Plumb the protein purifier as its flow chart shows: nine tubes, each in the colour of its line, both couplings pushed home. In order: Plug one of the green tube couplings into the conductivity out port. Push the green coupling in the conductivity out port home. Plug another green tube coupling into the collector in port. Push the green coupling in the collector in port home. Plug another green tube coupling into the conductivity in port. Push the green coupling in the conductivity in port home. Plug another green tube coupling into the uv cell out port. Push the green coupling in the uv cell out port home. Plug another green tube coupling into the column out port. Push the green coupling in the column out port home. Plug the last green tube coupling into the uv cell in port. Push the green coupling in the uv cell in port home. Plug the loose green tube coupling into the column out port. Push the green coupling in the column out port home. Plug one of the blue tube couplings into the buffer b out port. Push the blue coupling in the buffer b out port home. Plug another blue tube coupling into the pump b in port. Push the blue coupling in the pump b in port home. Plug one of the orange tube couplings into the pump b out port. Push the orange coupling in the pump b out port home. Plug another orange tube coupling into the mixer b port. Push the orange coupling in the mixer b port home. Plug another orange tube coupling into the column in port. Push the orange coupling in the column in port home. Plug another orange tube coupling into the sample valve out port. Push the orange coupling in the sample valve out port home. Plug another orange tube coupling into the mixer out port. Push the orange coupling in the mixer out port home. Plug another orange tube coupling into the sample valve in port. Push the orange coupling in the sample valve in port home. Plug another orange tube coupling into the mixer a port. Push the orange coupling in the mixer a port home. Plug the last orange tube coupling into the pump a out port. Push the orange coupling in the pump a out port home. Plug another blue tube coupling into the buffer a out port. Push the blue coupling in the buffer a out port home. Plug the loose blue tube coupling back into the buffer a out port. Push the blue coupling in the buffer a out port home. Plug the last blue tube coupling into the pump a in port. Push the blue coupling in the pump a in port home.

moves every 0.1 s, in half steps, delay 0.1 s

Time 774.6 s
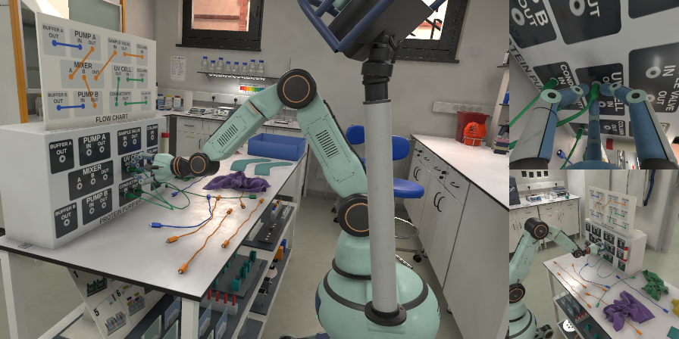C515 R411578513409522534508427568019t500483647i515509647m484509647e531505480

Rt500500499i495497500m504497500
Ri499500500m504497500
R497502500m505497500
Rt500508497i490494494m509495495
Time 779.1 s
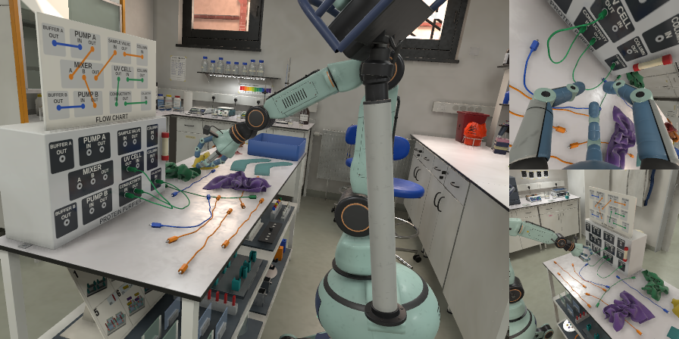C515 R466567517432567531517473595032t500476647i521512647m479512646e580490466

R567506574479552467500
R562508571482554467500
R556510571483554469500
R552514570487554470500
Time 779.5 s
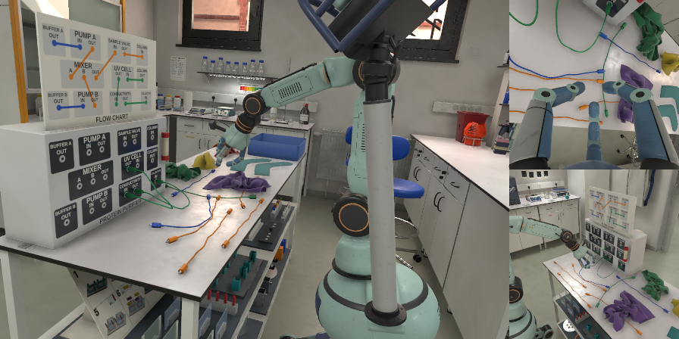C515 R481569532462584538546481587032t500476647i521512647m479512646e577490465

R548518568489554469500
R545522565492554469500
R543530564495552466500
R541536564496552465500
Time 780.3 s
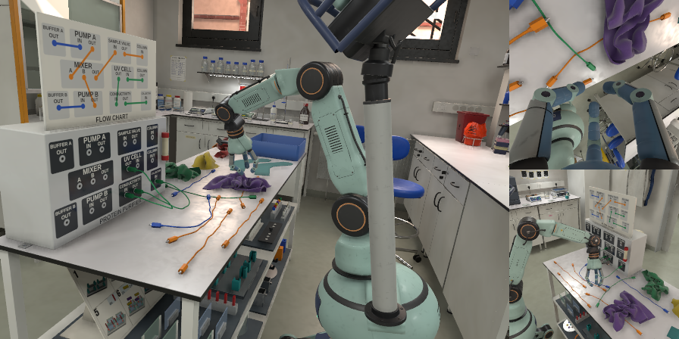C515 R502584558534589530581456538032t500476647i521512647m479512646e546499486

R518586535500534460500
R511578523500524466500
R507568510500516475500
R503544503500508486500
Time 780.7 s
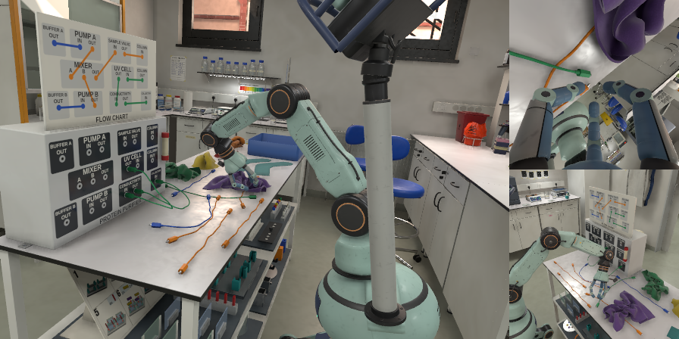C515 R506602565564575517573434519032t500476647i521512647m479512646e526517504

R500522500
hold
hold
Rt500509500i502502500m498501500
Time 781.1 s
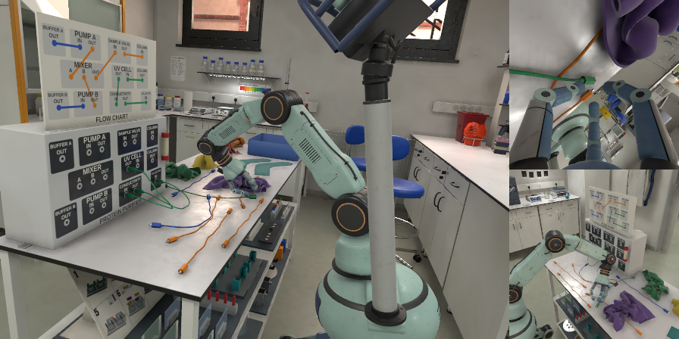C515 R506605565566573516571432518032t500476647i521512647m479512646e524520505

Rt500525493
Rt500532482m498501500
Rt500534471
Rt500528470
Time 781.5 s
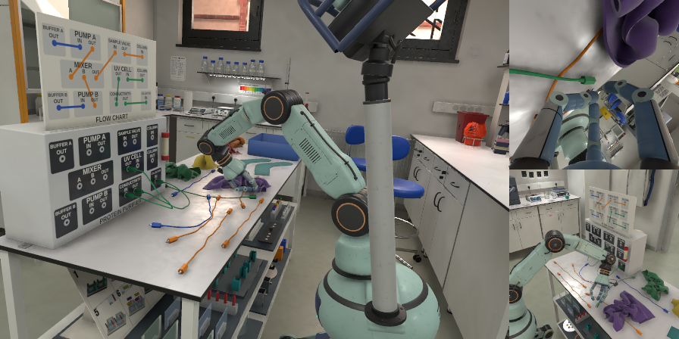C515 R506605565566573516571432518026t500510629i523513647m477513647e524520505

Rt500519477
hold
Rt500502491
hold
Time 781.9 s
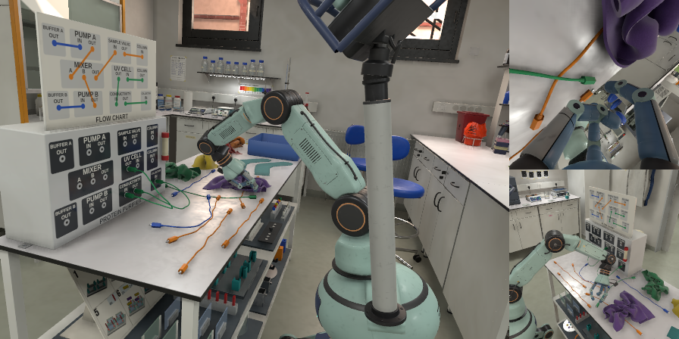C515 R506605565566573516571432518038t500529607i523514647m477513647e524519505

Rt500499495
Rt500499497
hold
R500502500t500500499
R497510503
R494520503
R493528504t500500501
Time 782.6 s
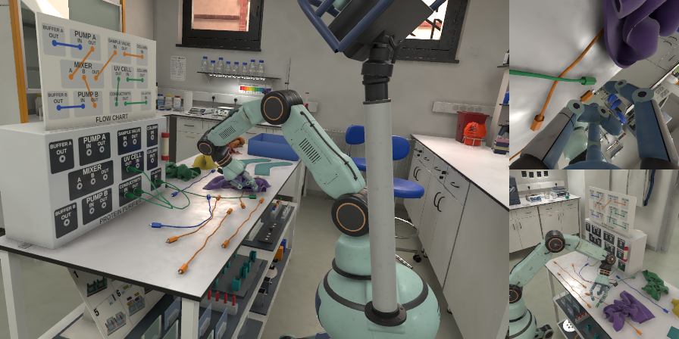C515 R506606565566573516571432518038t500528600i523514647m477513647e524520506

R494534503500498500500
R497530503t500500502
R499520501
R500512500
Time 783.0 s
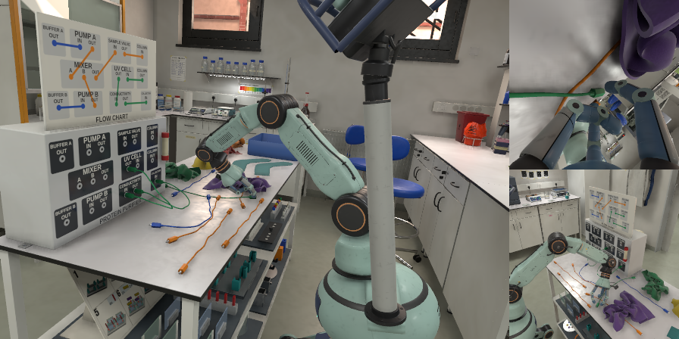C515 R505612566566573517571432519038t500528601i523514647m477513647e521523507

hold
hold
hold
Ri492495500m509495500
Ri483490494m518490493
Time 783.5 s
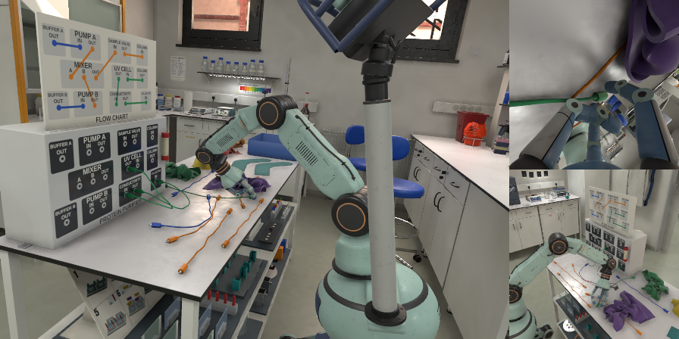C515 R505614566566573517571432519038t500528602i523514647m477513647e521524508

Ri481489492m519489492
Ri481489490m519489490
Ri481489487m519490488
Ri480490486m519491487
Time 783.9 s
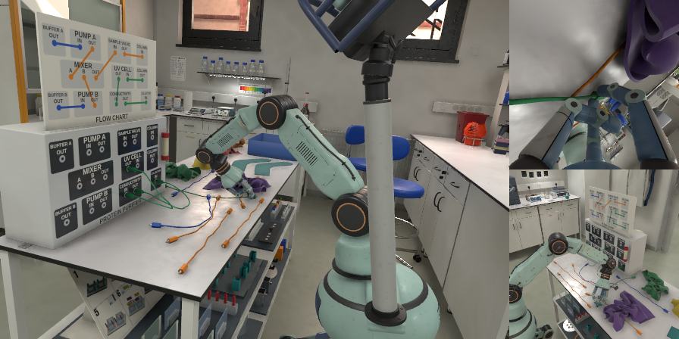C515 R505613566566573517571432518020t500528602i512505644m489505644e521524508

Ri480492487m519493488
Ri480494488
hold
hold
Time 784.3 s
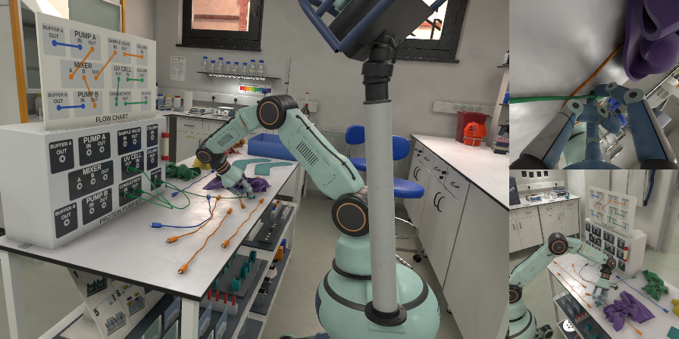C515 R505613566566573517571432518019t500528602i512503643m489503643e521524508

hold
R504478496499498501500
R514452492499494501500
R540438483500484500500
R561440473499472499500
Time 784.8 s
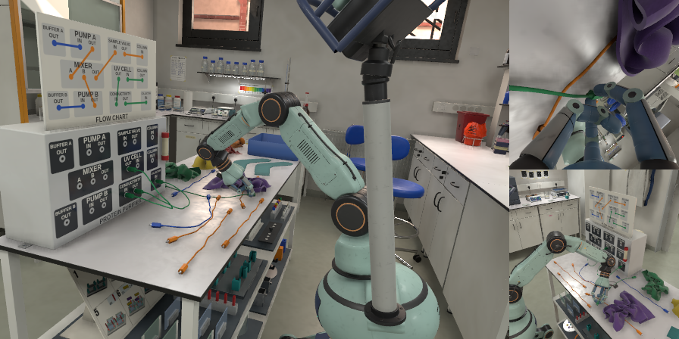C515 R506608565565574518571433520018t500528602i512501643m489500642e524520505

R571448469497466500500
R572456468497464500500
R574462466497460500500
R569462465499456499500
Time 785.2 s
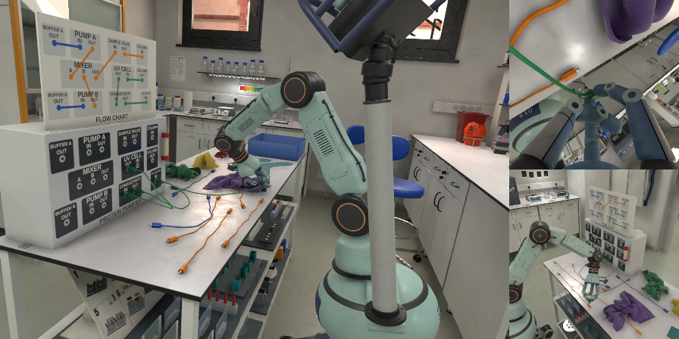C515 R521597559559574532564433537018t500528602i512501642m489499642e539504492

R545460466497454497500
R513464470497452497500
R470470479496452499500
R438476483496450499500
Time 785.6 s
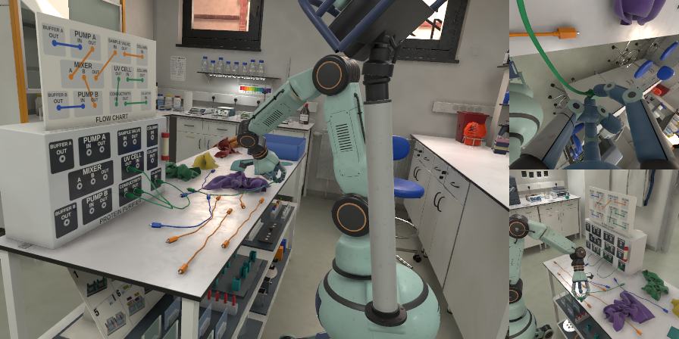C515 R530589553546574550546433558018t500528602i512501642m489499642e557494478

R425482487497450497500
R427482488499452499500
R428482487499450499500
R431484487499450499500
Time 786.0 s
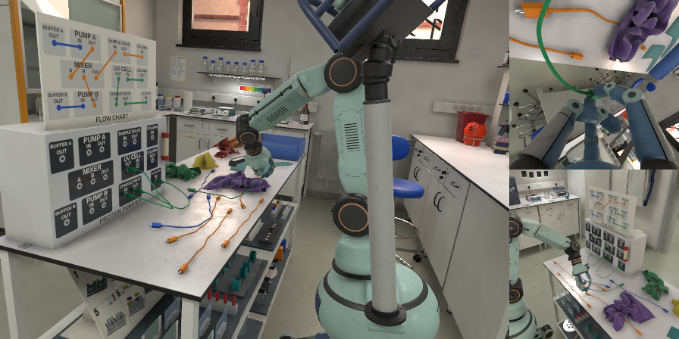C515 R515584550526574562521433571018t500528602i512501642m489499642e562492474

R428484490499450499500
R428482490497450500500
R432484491499450499500
R429484491499450499500
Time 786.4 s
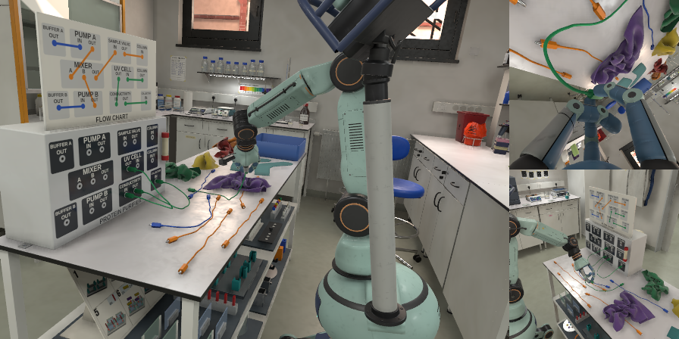C515 R499581547503575567492434575018t500528602i512501642m489499642e564492472

R427484491499450499500
R427486491500448500500
R425486493500448500500
R425486493500450500500
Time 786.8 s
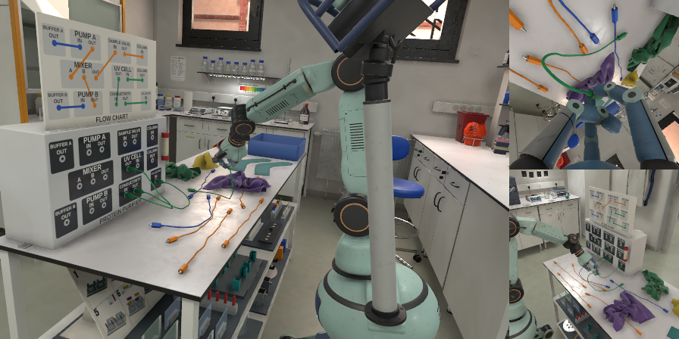C515 R482577545480575563464434566018t500528602i512501642m489499642e565491472

R422488492500452500500
R424490494499452499500
R424492497500456500500
R426494500500460500500
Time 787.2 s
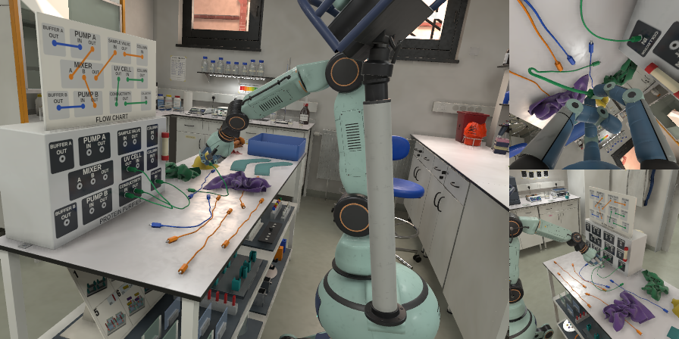C515 R465574543460575552441435549018t500528602i511501642m489499642e561492474

R429498500500462500500
R429502500500466500500
R422506504500466500500
R417510507501466501500
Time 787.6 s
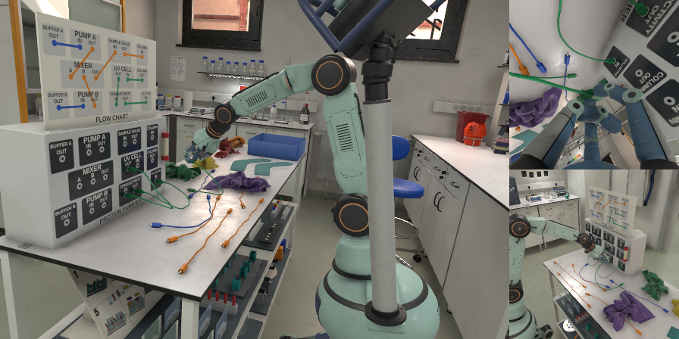C515 R447574542447576538429436528018t500528602i511501642m489499642e550496480

R411516512501470501500
R416518515500478500500
R432514514499488501500
R452508511
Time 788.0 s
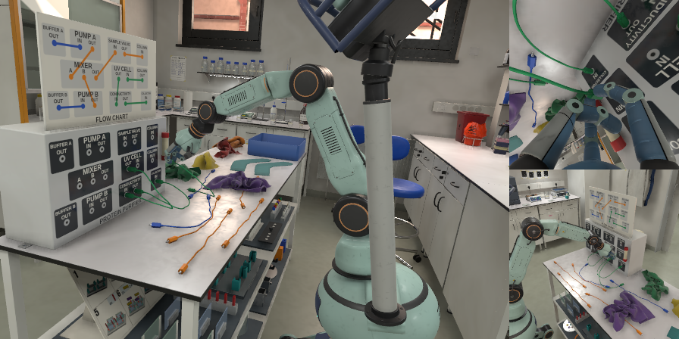C515 R430576544441576528425436514018t500528602i511501642m489499642e539502486

R475504506
hold
hold
hold
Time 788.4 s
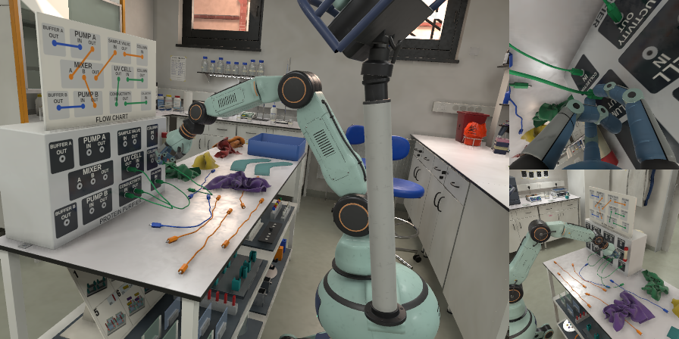C515 R424578546440575526425435513018t500528602i511501642m489499642e534506489

R500498500500496494500
R499496501497494489500
R499496501496496484500
R499498501494496483500
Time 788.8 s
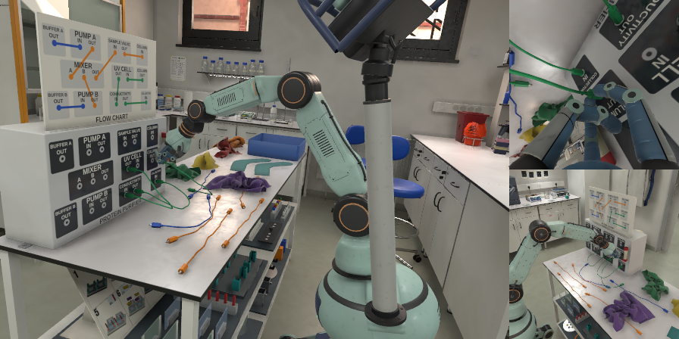C515 R424577546442578525422438512018t500528602i511501642m489499642e533506490

R499496499494496486500
R500496500496496487500
R500498500497496491500
R496500501499498496500
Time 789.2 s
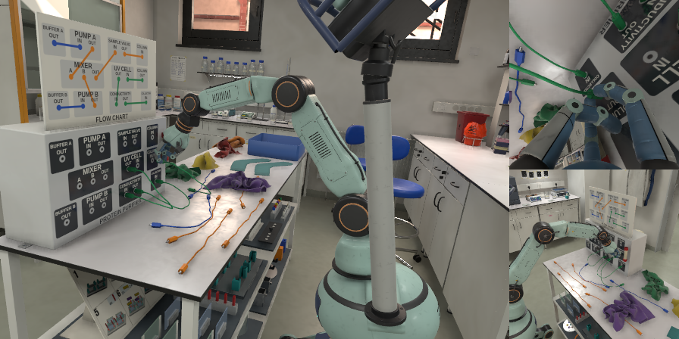C515 R424577546450584520416448511018t500528602i511501642m489499642e530509492

R484502504
R472500508
R469498508
R476498507
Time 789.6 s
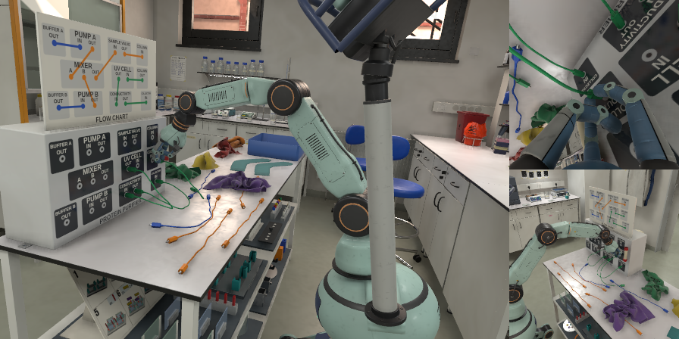C515 R421577547452586519414450511018t500528602i512501642m489498642e526512494

R482496504
R484500504
hold
R494500503
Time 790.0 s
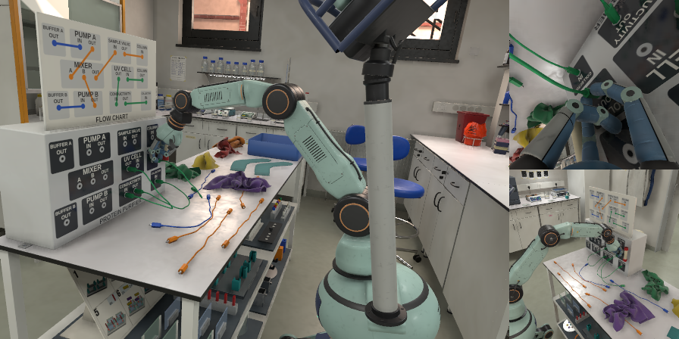C515 R418576547452586519414450511020t500528602i512495640m489492639e523515495

R503500500
R510500499
hold
hold
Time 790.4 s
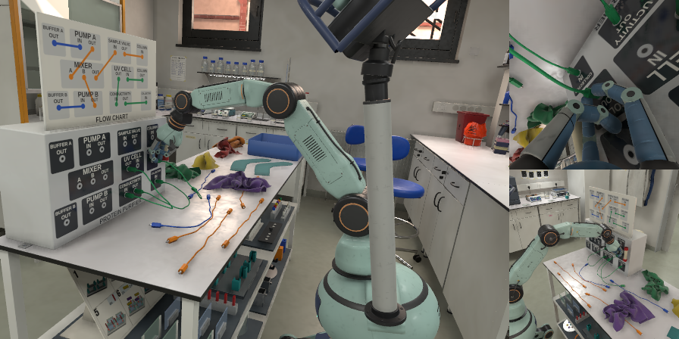C515 R419576547452586519414450511018t500528602i512499642m489495641e525514494

hold
hold
Ri510506498m488507500
Rm490506498
